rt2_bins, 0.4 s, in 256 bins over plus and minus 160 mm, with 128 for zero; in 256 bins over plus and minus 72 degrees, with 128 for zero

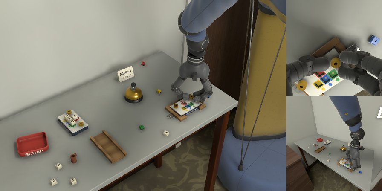R 252 -546 24, -1 0 -100, 14 99 0, 14, tips 0 -19 159, 15 18 160, -15 18 160. Camera 1293 -825 919, -77 7 -64, 9 100 0

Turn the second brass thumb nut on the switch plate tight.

0 130 129 127 128 127 202 231 128 128 128 128 128 128 128 128 128
